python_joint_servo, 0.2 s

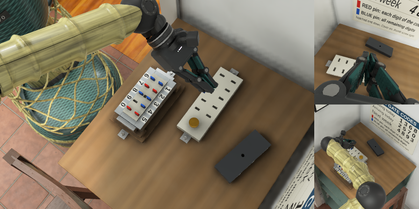R joints 115 0 69 104 59 67 103, 719 295 130, 73 18 -66, 24 -97 0, 3. Torso joints 593. Camera 954 64 858, -34 14 -93, 62 78 -11
arm.servo_j([2.013, 0.005, 1.201, 1.808, 1.022, 1.163, 1.791])
arm.gripper.move(0.003)
torso.move(0.593)

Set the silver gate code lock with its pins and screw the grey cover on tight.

arm.servo_j([2.043, 0.075, 1.200, 1.939, 1.010, 1.195, 1.840])
arm.gripper.move(0.000)
